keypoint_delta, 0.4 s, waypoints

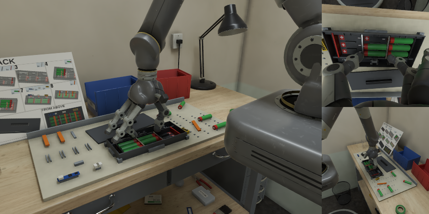R -47 378 705, -3 100 -2, -84 -4 -54, 65, tips 0 -45 176, 30 122 160, 0 43 178, -30 120 161. Base. Camera 436, 0 39 92, 100 -1 0

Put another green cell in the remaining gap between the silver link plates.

R517479556504499503497499497t500497500i500502498m500502500r500503497 B500500500
